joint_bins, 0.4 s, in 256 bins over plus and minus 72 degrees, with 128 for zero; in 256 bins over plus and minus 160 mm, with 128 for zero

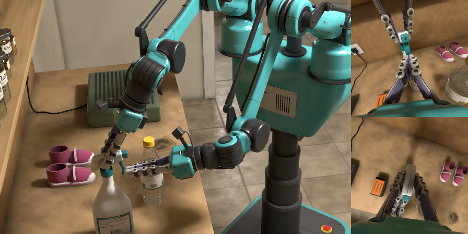R joints -16 65 99 -25 73 58, 851 -57 257, 39 -31 -87, -63 -78 -1, 23. L joints 1 66 143 75 54 -81, 805 -14 205, 59 -78 -21, -80 -60 1, 0. Torso joints 333. Camera 1648 863 1110, -65 -55 -53, -62 78 -5

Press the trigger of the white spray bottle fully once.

128 128 129 128 128 128 22 127 129 126 128 127 128 0 128
